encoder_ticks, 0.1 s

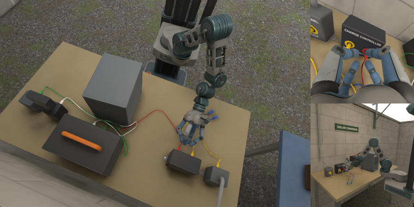R joints -30 -9 26 127 38 -20 153, 693 224 92, 86 -5 -50, -25 -91 -34, 29, tips 0 -24 157, 25 0 158, 0 23 158, -24 0 157. Torso joints 539. Base. Camera 937 54 922, -43 -4 -90, -27 96 9
1709,1942,2348,3492,2484,1819,3787,29,0,-24,157,25,0,158,0,23,158,-24,0,157,539,0,0,2048

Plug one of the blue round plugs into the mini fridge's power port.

1819,1875,2252,3586,2306,1750,3624,30,0,-25,158,24,0,158,0,24,158,-24,0,157,539,0,0,2048
